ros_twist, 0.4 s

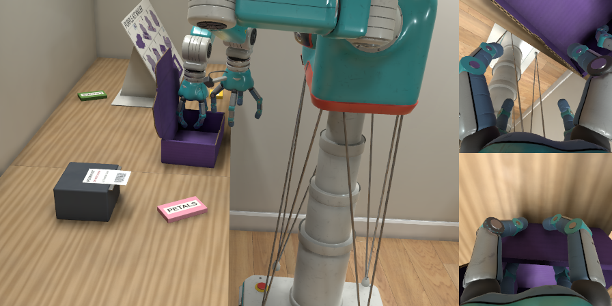R 428 -47 828, 4 3 -100, -71 70 -1, 32, tips 0 -23 123, 22 0 123, 0 22 123, -22 0 123. L 301 46 907, -1 -11 -99, 99 -15 1, 102, tips 0 58 123, 58 0 123, 0 -58 123, -58 0 123. Base. Camera 282 1343 1433, 2 -89 -45, -100 -5 6

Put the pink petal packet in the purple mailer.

right_twist: {linear: {x: -0.041, y: 0.006, z: 0.108}, angular: {x: 0.00, y: 0.00, z: -0.13}}
right_gripper: {position: 0.031}
right_thumb: {thumb_x: 0.000, thumb_y: 0.000, thumb_z: 0.000}
right_index: {index_x: 0.000, index_y: 0.000, index_z: 0.000}
right_middle: {middle_x: 0.000, middle_y: 0.000, middle_z: 0.000}
right_ring: {ring_x: 0.000, ring_y: 0.000, ring_z: 0.000}
left_twist: {linear: {x: 0.042, y: 0.176, z: -0.014}, angular: {x: -0.10, y: -0.09, z: -1.82}}
left_gripper: {position: 0.101}
left_thumb: {thumb_x: 0.000, thumb_y: 0.000, thumb_z: 0.000}
left_index: {index_x: 0.000, index_y: 0.000, index_z: 0.000}
left_middle: {middle_x: 0.000, middle_y: 0.000, middle_z: 0.000}
left_ring: {ring_x: 0.000, ring_y: 0.000, ring_z: 0.000}
cmd_vel: {linear: {x: 0.000, y: 0.000}, angular: {z: 0.000}}
